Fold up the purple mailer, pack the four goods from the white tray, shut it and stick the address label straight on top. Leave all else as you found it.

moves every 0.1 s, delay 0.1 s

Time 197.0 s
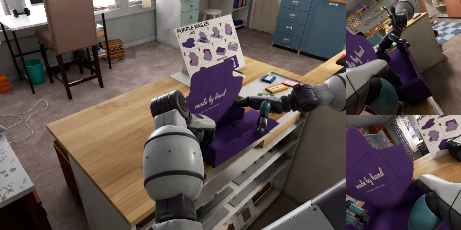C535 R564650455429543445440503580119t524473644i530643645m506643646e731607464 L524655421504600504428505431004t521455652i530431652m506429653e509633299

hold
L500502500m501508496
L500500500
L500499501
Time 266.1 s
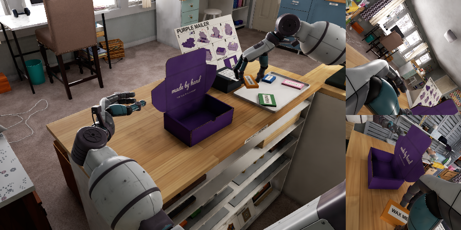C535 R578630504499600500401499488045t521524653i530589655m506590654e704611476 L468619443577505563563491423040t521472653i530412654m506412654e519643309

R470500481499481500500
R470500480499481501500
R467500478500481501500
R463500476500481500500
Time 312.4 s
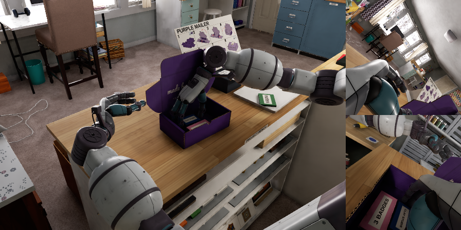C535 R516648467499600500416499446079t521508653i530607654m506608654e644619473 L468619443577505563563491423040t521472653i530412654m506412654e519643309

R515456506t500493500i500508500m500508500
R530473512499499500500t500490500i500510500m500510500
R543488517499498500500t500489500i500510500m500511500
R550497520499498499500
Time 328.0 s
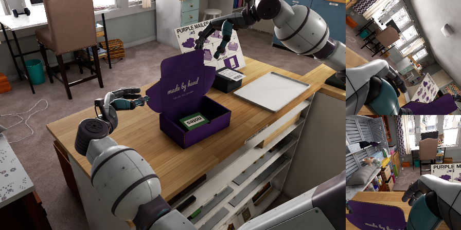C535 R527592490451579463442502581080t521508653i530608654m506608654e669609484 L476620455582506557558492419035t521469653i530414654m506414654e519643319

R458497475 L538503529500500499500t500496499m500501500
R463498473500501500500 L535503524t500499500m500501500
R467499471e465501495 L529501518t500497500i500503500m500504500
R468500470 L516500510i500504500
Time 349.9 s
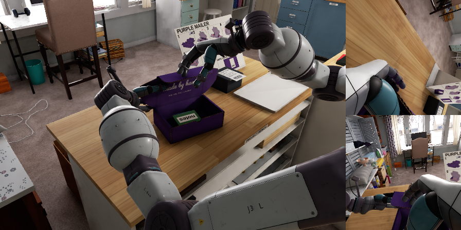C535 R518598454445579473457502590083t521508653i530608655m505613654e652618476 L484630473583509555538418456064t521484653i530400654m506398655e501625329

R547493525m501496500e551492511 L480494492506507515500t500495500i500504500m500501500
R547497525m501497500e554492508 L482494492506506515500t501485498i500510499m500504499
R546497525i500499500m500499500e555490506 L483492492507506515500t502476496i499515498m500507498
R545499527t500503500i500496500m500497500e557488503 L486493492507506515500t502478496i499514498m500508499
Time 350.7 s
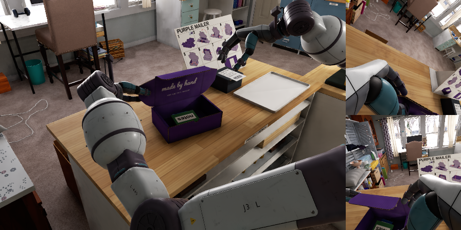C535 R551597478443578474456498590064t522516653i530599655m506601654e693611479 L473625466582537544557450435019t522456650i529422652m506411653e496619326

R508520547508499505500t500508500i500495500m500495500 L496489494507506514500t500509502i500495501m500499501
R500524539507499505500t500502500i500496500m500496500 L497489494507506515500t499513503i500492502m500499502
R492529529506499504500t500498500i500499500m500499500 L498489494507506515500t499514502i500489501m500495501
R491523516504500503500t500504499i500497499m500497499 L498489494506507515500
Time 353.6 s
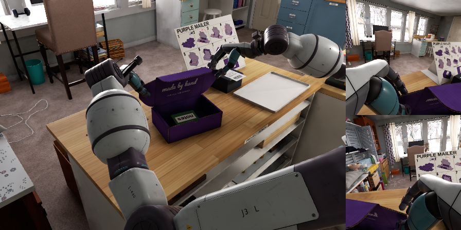C535 R541619498440577478454490588021t522537653i530579654m506579654e696618474 L473620464553577536545510411019t521462653i529423654m506423655e494617320

Rt499500500i500498500m500497500 Lt501496499m500501500
Rt499502501m500496501 Lt500499500i500501500m500501500
R500501500t500501501i500497501m500496501 Lt500497500i500503500m500502500
Rt500504500i500496500m500495500 L501500500t500496500i500505500m500505500
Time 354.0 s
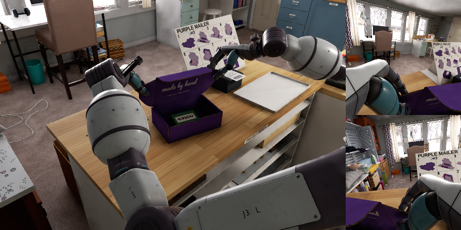C535 R541620498440577478455490588016t521540653i530576655m506576655e695618474 L473621464553577536545511411014t521460653i529425655m506425655e494617320

Rt500505500i500495500m500494500 Lt500495500m500505500
Rt500505500i500495500m500494500 Lt500495500i501505500m500506500
Rt500505500i500495500m500495500 Lt500496500i501505500m500506500
Rt500505500i500495500m500494500 Lt500496500i500505500m500506500
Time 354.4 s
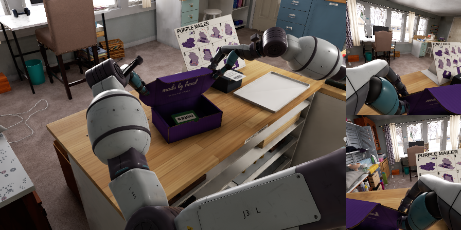C535 R541620497440577478455490588004t521545654i530570655m506569655e695618474 L473620464553577536545511411003t522454653i530431655m506431655e494617320

Rt500499500i500494500m500499500 Lt500498499i500501499m500502499
Rt500505498i500497499m500498498 Lt501492497i499504498m500503498
Rt501513496i500495497m500496497 Lt501485495i499507497m500504497
Rt502519494i499492496m500494497 Lt501482494i500509497m500506497
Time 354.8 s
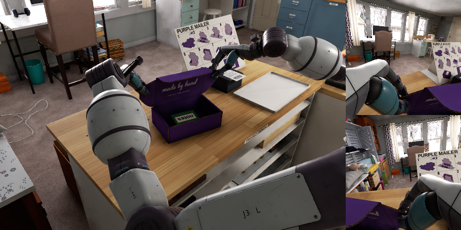C535 R541620497440577478455490588000t522547653i530566654m506567654e695618474 L473621464553577536545511411000t522453653i529434654m506432655e494617320

Rt502517494i499491496
Ri499490496m501493497 Li500510496m501507496
hold
Lm501507497
hold
R501500501
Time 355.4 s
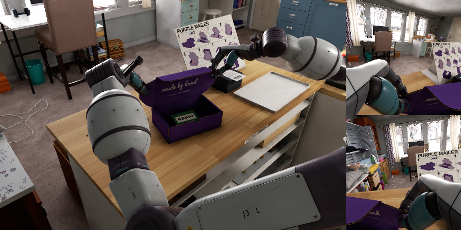C535 R541620497440577478455489588000t522548653i529566654m506567654e695618474 L473621464553577536545511411000t522452653i530434654m506432655e494617320

R502500507500498500500 L505500500500498500500
R504500515500495500500 L510500501500495500500
R505500520500493500500 L515500501500492500500
R506500523500491500500 L518500502500491500500
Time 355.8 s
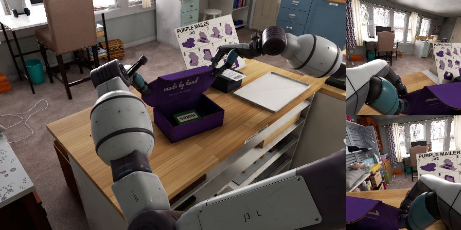C535 R542620501441577476450489586000t522548653i529566654m506567654e697616475 L475620464551577539549511414000t522452653i530434654m506432655e495618318

R506500525499490500500 L520501502500491500500
R505500526499491500500 L521501503500491500500
R505500525500491500500 L521501503500491500500
R505500523500491500500 L520501503500492500500e507508497
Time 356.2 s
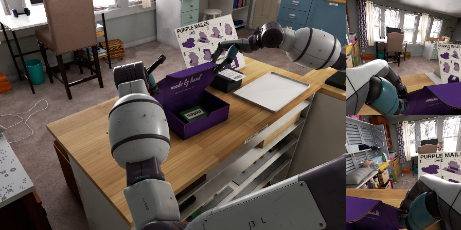C535 R545620512446577467437490577000t522548653i529566654m506567654e699607480 L485620465544577546562511422000t522452653i530434654m506432655e499624315

R504500520500493500500 L518501502499493500500
R503500517500494500500 L515501502500494500500
R501500510 L509501501500496500500
hold
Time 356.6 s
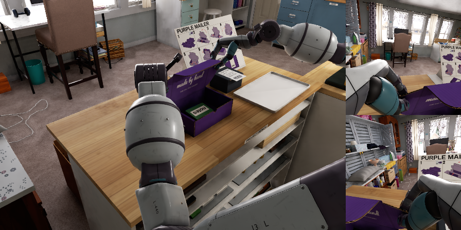C535 R546620519449577462431490571000t522548653i529566654m506567654e697605482 L491620466540577550569511428000t522452653i530434654m506432655e501627315

hold
R500500500
R501500500499501500500 L500501500500499499500
R503501497498507501500t501516495i500491497m500493497 L504502497500493498500
R505502493497514501500 L507503494501487497500
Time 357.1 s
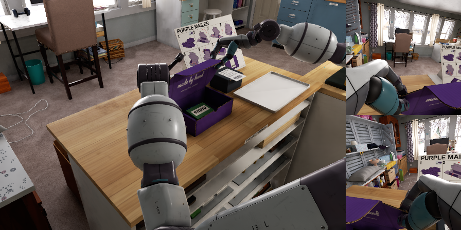C535 R546620519449577462431490572000t522548653i529566654m506567654e698605482 L491620466540577550569511429000t522452653i530434654m506432655e501627315

R507503490496517502500 L510503492501483496500
R507503490495518502500 L511503493502482495500
R505503490495518502500e508514489 L510503495502482495500
R504503490495517502500 L510503495501482495500
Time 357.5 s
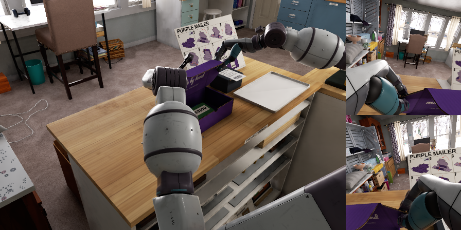C535 R548620516439574471449493586000t521548653i530565654m506568655e703609478 L494621463532574560584508446000t522452653i530434654m506432655e509635313

R503503489495517502500 L511503496501482495500i499508497m500508496
R501503489495518502500 L511503498502482495500e527519512
R500503489495518502500 L511503499502483495500
R500503489495517502500 L511503499502483495500
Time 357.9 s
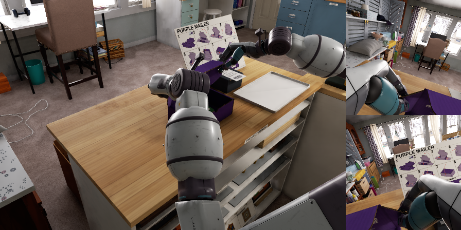C535 R550621512430570484476498597000t520548653i530565654m505568655e702619470 L498622462518570570596502473000t521452653i530434654m505431655e523645318

R499504488495517503500 L511503500502482495500
R498503488495518503500 L512503501502482495500
R497503489495518503500 L512503502503482495500
R496503489495517503500e475523485 L511503503503483495500e528510522
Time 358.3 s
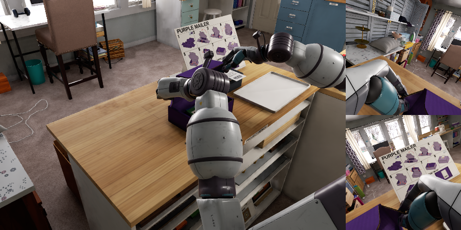C535 R550621509425566496499504600000t521547653i530565654m506568655e698627465 L501622461506567574600496495000t521452653i529434654m505432655e533651324

R496503489495517503500e474521485 L511503504503483495500e517504520
R495502489495517503500e471521484 L511502504503482495500e507499519
R495503489495517504500e470521483 L511503504504483495500e503497518
R495503488496517505500e471520481 L512503504505483495500e504498517
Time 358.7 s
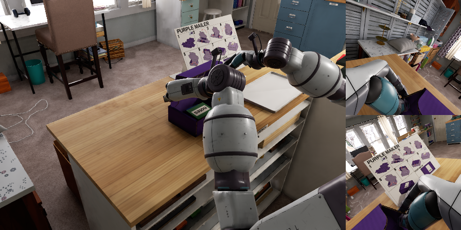C535 R549622505423562513526512596000t521547653i530565654m506568655e685639456 L505623462489562578596488524000t521452653i529434654m505432654e541653334

R495504487496517506500e472520479 L512504504506484496500e513501518
R495504488497517507500e472520477 L512504505507484496500e523505519
R495505488497516508500e473519476 L513505505507484496500e528506519
R495505488498515508500e475516478 L512505505507485497500
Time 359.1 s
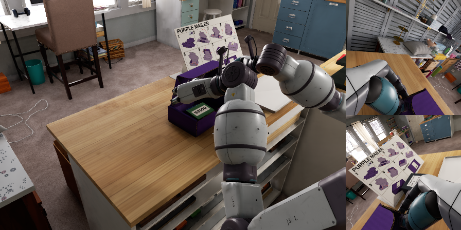C535 R548623501423556530548520586000t521547653i530565654m506568655e674647447 L509624463472556578587480545000t521452653i529434654m505432654e548655341

R495503492498510505500e483509486 L508503504505491498500
Re491504494 L504502503502497499500
Rt502517494i500492497m501491496
hold
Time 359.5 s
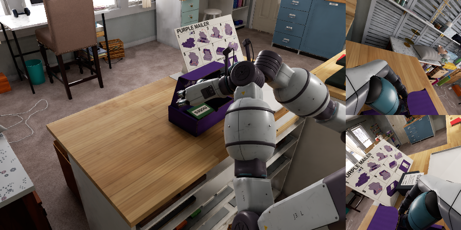C535 R548624500424552539557524579000t521547653i530566654m506568655e669649443 L510624464463552577581476554000t521452653i529433654m505431655e553655344

hold
R502508495505499506500 L505508498506500504500
R505515491510500511500 L509516494511499509500
R508520488512499513500e539512474 L512521491513500511500
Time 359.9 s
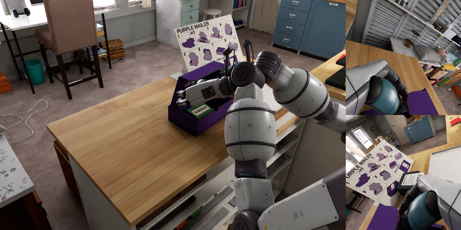C535 R548624500423549540556523579000t521547653i530566654m506568655e672650442 L511625463461549578581477554000t521452653i529433654m505431655e553656342

R507518489513498513500e539508476 L510519492514501512500
R506521491513498513500e537506476 L508522493514502512500
R505521492512498512500e531505477 L507522494512502512500
R503514494508498508500e519503485 L505515497508502507500
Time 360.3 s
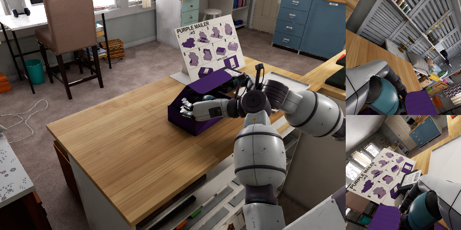C535 R552632495415523548552517584000t521548653i530566654m506568655e690654429 L515633459454523586585483550000t521452653i530434654m505431655e556661322

Re508501495 L503507500
R498501498
hold
R498501499
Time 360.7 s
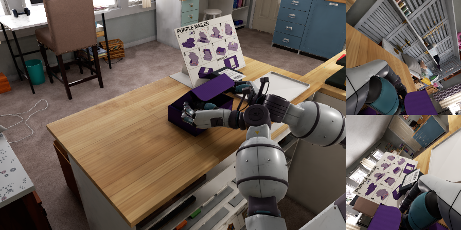C535 R552634495414517548550515585000t521548653i530566654m506568655e692655428 L516635459453516587586485549000t521452653i530434654m505431655e556661320

Rt502513496i499494498m500492497
Rt501504499i500498499m500497499
Rt500499500i500501500m500501500
hold
Ri500501500
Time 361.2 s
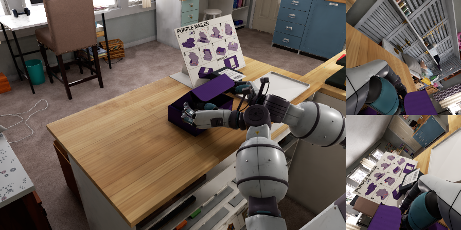C535 R552634494414517548550515585002t521546653i530567654m506569656e692655427 L516635459453516587586484549000t521452653i530434654m505431655e556661320

Rt500499500m500501500
Rt500497500i500502500m500503500
Rt500493500i500508500m500508500
Rt501493500i500512500m500510499
Ri500510499m500508498
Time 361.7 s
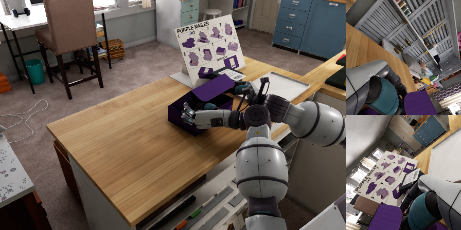C535 R552634494413517547550516585014t521541653i530574655m506576656e692655428 L516635459453516587586484549000t521452653i530434654m505431655e556661320

Ri500504500
Ri500499500m500499500
R502500499m500497501
R516497492500499500500i500498500
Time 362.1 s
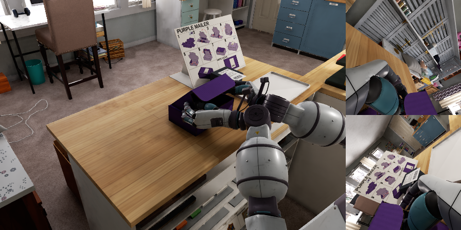C535 R552634494413517547550516585022t521538653i530580654m506581654e692655428 L516635459454516587586484549000t521452653i530434654m505431655e556661320

R530494485m500497500e531499484
R538492482501499499500e536500474
R537490482501499497500
R529483485498500492500
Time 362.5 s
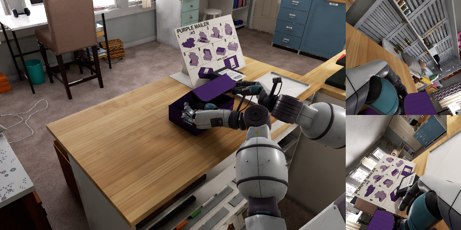C535 R565632488413518546548515586020t521538653i530578654m506578655e706654420 L516635459454516587586484548000t521452653i530434654m505431655e556661320

R520476489496502487500t500498500i500502500m500502500e501495512
R512473491495503484500t500495500i500505500m500506500e483498519
R508473491494504483500t500492500i500508500m500509500e471501522
R501472492494504483500t500490500i500510500m500510500e456503524
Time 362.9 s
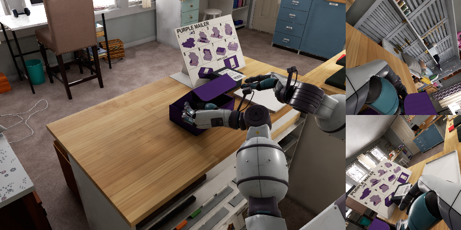C535 R574623483419536547553510584027t521534653i530582654m506582655e702652426 L516635459454516587586484548000t521452653i530435654m505431655e556661320

R494471492494503482500t500489500i500511500m500510500e442503527
R486469493494503482500t500489500i500511500m500511500e427503524
R479470494495503483500t500489500i500510500m500511500e413505510 Li500507498m501510496
R465479494496503487500t500489500i500510500m500511500e407509487
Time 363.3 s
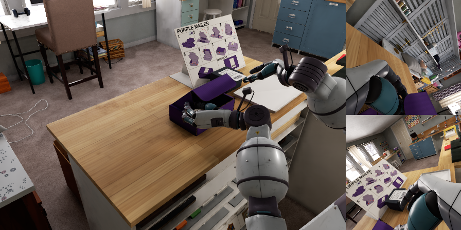C535 R572611480433558547559502581054t521521653i530596654m506596655e674654434 L516635459454516587586485548000t521452653i530435654m505431655e556661320

R453490495496502491500t500489500i500511500m500510500e412509471
R447498498498501495500t500489500i500511500m500510500e430502476
R450503500t500489500i500511500m500511500e453496489
R469504500t500489500i500510500m500511500
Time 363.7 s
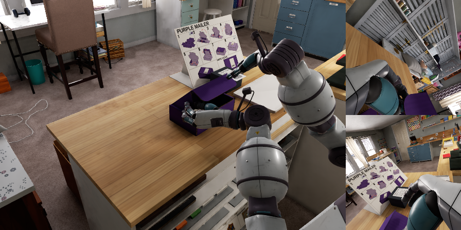C535 R553608478442567546560498580082t521507654i530610655m506609655e644656425 L516635459454516587586484548000t521453653i530435654m506431655e556661320

R489500500t500489500i500510500m500511500
Rt500489500i499506501m500510500
R500500500t500490499i500510500m500510500
Rt500492499i500508499m500508500
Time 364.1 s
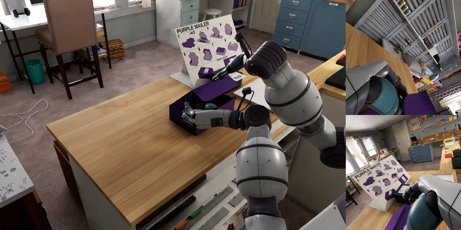C535 R548608478442567546561498579110t521492653i530622655m506624655e642655425 L516635459454516587586484548000t521453653i530435654m506431655e556661320

Lt503482493i499506497
R499500501
R499501501
hold
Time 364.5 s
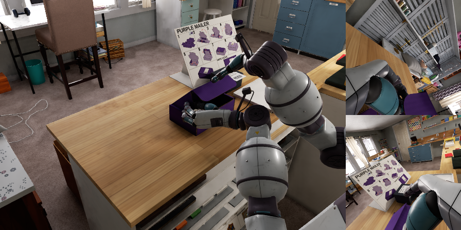C535 R548608478442567546561498580119t521486652i530629654m506630655e642655425 L516635459454516587586484548000t521453653i529435654m506431655e556661320

hold
hold
R501511502 Lt504477491i500509496m501511494
R502522504499500499500 Lt504476491i500510496m501512494
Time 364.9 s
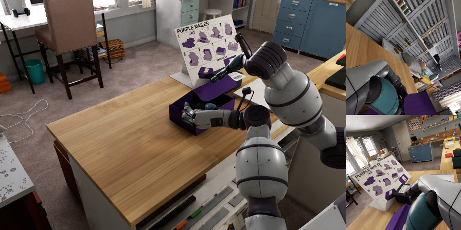C535 R548610478442567546561498580119t521486652i530629654m506630655e644656424 L516635459454516587586484548000t521453653i529435653m506432655e556661320

R504527504e519506494
R503524504500500499500e519505496 Lt503481493i500507497m500509495
R502516503e512503497 Lt501494498i500502499m500503499
Lt500501500i499500500m500499500
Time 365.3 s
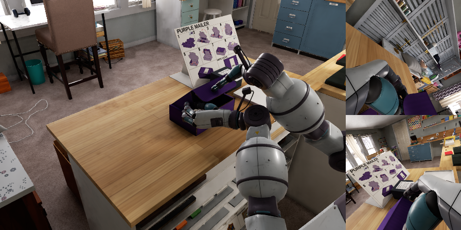C535 R549619480443568546561498580119t522485652i530629654m506630655e650658422 L516635459454516587586485548000t521453653i530435653m506431655e556661320

Li499500500
Lt500501500i500499500m500499500
hold
R500501500 Lt500503500i500497500m500497500
Lt501507500i500492500m500492499
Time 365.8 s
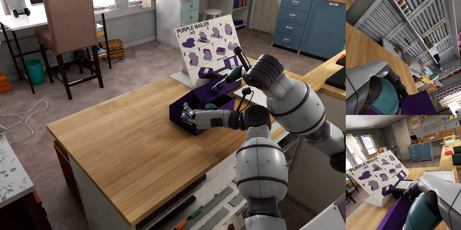C535 R549619480443568545560498580119t523485652i530629654m506630655e650658422 L516635459454516587586484548004t521455653i530433654m506429655e556661320

Rt498501501 Lt501510499i500489500m500490499
Lt501509500i500492501m500495500
hold
Rt497502500 Lt500503500m500501500
